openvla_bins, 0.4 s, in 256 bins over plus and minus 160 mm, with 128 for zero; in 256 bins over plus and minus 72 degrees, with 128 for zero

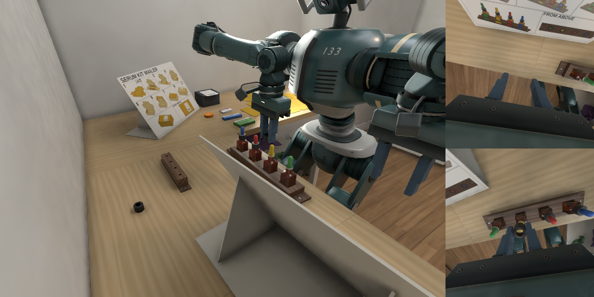R 132 -36 660, 4 87 49, -47 -41 78, 25. L 305 55 405, 4 87 49, -49 -41 77, 47. Base. Camera 454, -4 -87 -49

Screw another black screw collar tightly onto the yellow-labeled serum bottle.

139 128 135 127 127 128 34 128 128 128 128 128 128 110 128 128 128
